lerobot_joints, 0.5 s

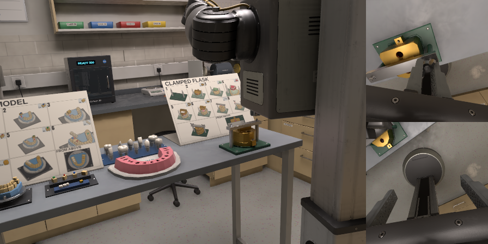R joints 132 20 -84 141 -67 39 -138, 296 -114 341, 0 0 -100, 0 -100 0, 110. L joints 106 -2 -111 103 -65 11 1, 442 -4 133, 0 1 -100, -24 -97 -1, 15. Torso joints 787. Base. Camera -581 442 380, 96 -14 -24, -16 -98 -6
{"right_j1.pos": 132.1, "right_j2.pos": 19.7, "right_j3.pos": -84.5, "right_j4.pos": 140.9, "right_j5.pos": -67.1, "right_j6.pos": 38.9, "right_j7.pos": -138.5, "right_grip.pos": 100, "left_j1.pos": 106.4, "left_j2.pos": -2.5, "left_j3.pos": -111.4, "left_j4.pos": 103.2, "left_j5.pos": -65.4, "left_j6.pos": 11.0, "left_j7.pos": 1.1, "left_grip.pos": 13, "t1.pos": 786.8, "forward.pos": 0.0, "left.pos": 0.0, "turn_left.pos": 0.0}

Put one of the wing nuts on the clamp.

{"right_j1.pos": 132.1, "right_j2.pos": 19.8, "right_j3.pos": -84.5, "right_j4.pos": 140.9, "right_j5.pos": -67.1, "right_j6.pos": 38.8, "right_j7.pos": -138.5, "right_grip.pos": 100, "left_j1.pos": 105.7, "left_j2.pos": -3.8, "left_j3.pos": -111.7, "left_j4.pos": 101.7, "left_j5.pos": -65.2, "left_j6.pos": 11.0, "left_j7.pos": -0.2, "left_grip.pos": 0, "t1.pos": 786.8, "forward.pos": 0.2, "left.pos": 0.0, "turn_left.pos": 0.0}
